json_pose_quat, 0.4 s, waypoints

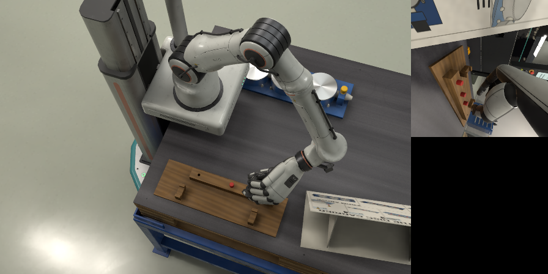R 326 -237 253, -82 1 -58, -1 -100 -1, 17, tips 21 40 176, 21 94 178, 9 62 105, -14 57 93, -30 56 84. Base. Camera 505 -752 1748, -23 38 -90, 93 36 -9
{"arm": {"position": [0.326, -0.237, 0.253], "rotation": [0.005, -0.887, 0.001, 0.461], "gripper": 0.017, "thumb": [0.021, 0.040, 0.176], "index": [0.021, 0.094, 0.178], "middle": [0.009, 0.062, 0.105], "ring": [-0.014, 0.057, 0.093], "little": [-0.030, 0.056, 0.084]}, "base": [0.000, 0.000, 0.000]}

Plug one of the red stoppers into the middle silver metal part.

{"arm": {"position": [0.327, -0.240, 0.204], "rotation": [0.000, -0.886, -0.001, 0.463], "thumb": [0.021, 0.040, 0.177], "index": [0.021, 0.093, 0.178], "middle": [0.009, 0.061, 0.104], "ring": [-0.014, 0.057, 0.094], "little": [-0.030, 0.055, 0.085]}}
